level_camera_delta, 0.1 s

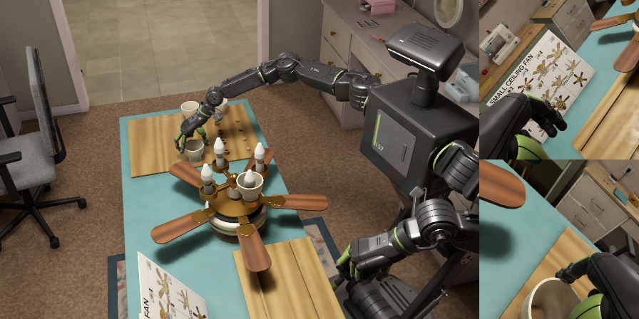R -222 1143 1505, 0 100 0, -95 0 -32, 92, tips 15 -8 124, 23 97 127, 6 101 125, -10 40 66, -21 39 59. L 234 852 652, 0 100 0, 98 0 -18, 48, tips 15 -15 124, 24 -78 126, 6 -79 126, -9 -40 66, -22 -39 60. Base. Camera 1220, -2 63 78, 100 4 0

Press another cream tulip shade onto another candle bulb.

R500500500500500500491t500506500i501504498m500494500r500500500l500500500 L500500500500500500501t500501500i500500500m500499500r500500500l500500499 B500500500
